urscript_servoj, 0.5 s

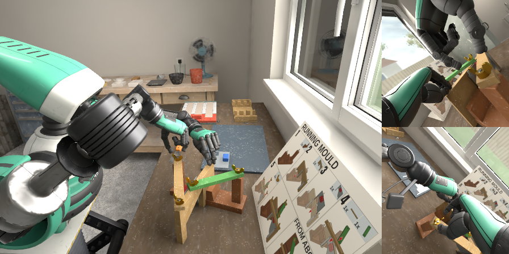R joints 138 11 -94 113 -94 82 -83, 386 109 1026, 1 1 -100, 99 12 1, 16, tips 15 25 124, 15 68 126, 7 44 74, -10 40 66, -21 39 60. L joints 66 75 -58 121 136 -25 -60, 494 101 976, 32 -58 -75, -28 70 -65, 0, tips 17 -53 120, 26 -56 127, 7 -53 126, -10 -41 63, -21 -40 56. Torso joints 181. Base. Camera 437 -600 1413, 0 92 -40, 100 -2 -6
servoj([2.4008, 0.1887, -1.6360, 1.9790, -1.6389, 1.4335, -1.4401]) # right
rq_move(212) # right
set_thumb([0.015, 0.025, 0.124]) # right
set_index([0.015, 0.068, 0.126]) # right
set_middle([0.007, 0.044, 0.074]) # right
set_ring([-0.010, 0.040, 0.066]) # right
set_little([-0.021, 0.039, 0.060]) # right
servoj([1.1515, 1.3049, -1.0064, 2.1096, 2.3714, -0.4438, -1.0450]) # left
rq_move(255) # left
set_thumb([0.017, -0.053, 0.120]) # left
set_index([0.026, -0.056, 0.127]) # left
set_middle([0.007, -0.053, 0.126]) # left
set_ring([-0.010, -0.041, 0.063]) # left
set_little([-0.021, -0.040, 0.056]) # left
set_torso([0.181])
set_base([0.000, 0.000, 0.0000])

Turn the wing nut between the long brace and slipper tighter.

servoj([2.4134, 0.1958, -1.6153, 1.9656, -1.6149, 1.4497, -1.4627]) # right
rq_move(190) # right
set_thumb([0.015, 0.017, 0.124]) # right
set_index([0.015, 0.076, 0.125]) # right
set_little([-0.021, 0.039, 0.059]) # right
servoj([1.1722, 1.2999, -1.0194, 2.1073, 2.3408, -0.4555, -1.0048]) # left
set_thumb([0.015, -0.048, 0.122]) # left
set_index([0.023, -0.049, 0.124]) # left
set_middle([0.006, -0.046, 0.124]) # left
